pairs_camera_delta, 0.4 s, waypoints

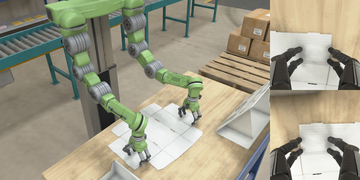R 14 343 1256, 0 78 62, -68 -46 58, 70, tips 18 -43 146, 18 43 145, -18 43 145, -18 -44 145. L 324 169 1477, 0 78 62, 68 46 -58, 70, tips 18 43 146, 18 -43 145, -18 -43 145, -18 44 145. Base. Camera 1839, -5 -82 -57

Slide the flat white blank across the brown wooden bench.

R: position x=-36 y=-20 z=+33 rotation rx=+0.4 ry=+0.5 rz=+0.8 grip=-1 index index_x=+0 index_y=+0 index_z=+0 middle middle_x=+0 middle_y=+0 middle_z=+0 ring ring_x=+0 ring_y=+1 ring_z=+0 | L: position x=-32 y=-18 z=+29 rotation rx=+0.4 ry=+0.5 rz=+1.0 grip=+1 thumb thumb_x=+0 thumb_y=+0 thumb_z=+0 ring ring_x=+0 ring_y=-2 ring_z=+0 | base forward=+0 left=+0 turn_left=+0.0
